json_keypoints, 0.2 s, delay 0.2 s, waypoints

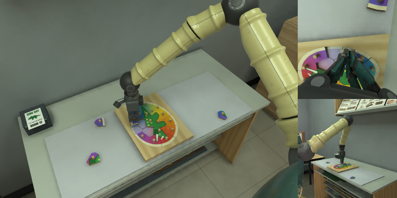R 755 -235 68, 0 0 -100, 66 -75 0, 6. Camera 284 319 944, 39 -57 -72, -84 -55 -2
{"arm": {"points": [755.7, -235.1, 188.0, 747.0, -225.5, 68.0, 763.7, -244.7, 68.0]}}

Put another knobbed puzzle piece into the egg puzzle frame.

{"arm": {"points": [757.5, -233.9, 172.0, 748.7, -223.2, 52.1, 765.6, -244.3, 52.0]}}
